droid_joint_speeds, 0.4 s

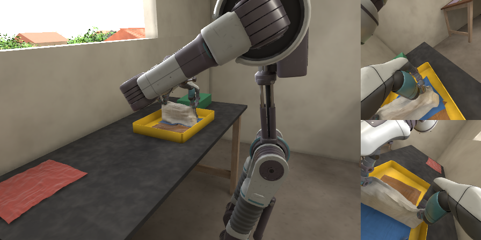R joints 38 74 -46 90 114 -64 -77, 537 -492 134, 0 1 -100, 24 97 1, 0, tips 18 44 152, 26 61 154, 6 68 152. L joints 67 -9 -90 87 68 -57 -11, 346 -446 134, -1 0 -100, 25 97 0, 0, tips 26 -57 151, 30 -77 153, 5 -61 155. Torso joints 570. Base. Camera -4 922 565, 28 -90 -35, -96 -29 -3

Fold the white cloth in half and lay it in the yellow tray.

[-0.08, -0.02, 0.01, -0.13, 0.05, 0.01, -0.17, 1.00, 0.000, 0.000, 0.000, 0.000, 0.000, 0.000, 0.000, 0.000, 0.000, -0.07, -0.11, -0.04, -0.18, -0.03, 0.06, -0.06, 1.00, 0.000, 0.000, 0.000, 0.000, 0.000, 0.000, 0.000, 0.000, 0.000, 0.000, 0.000, 0.000, 0.000]
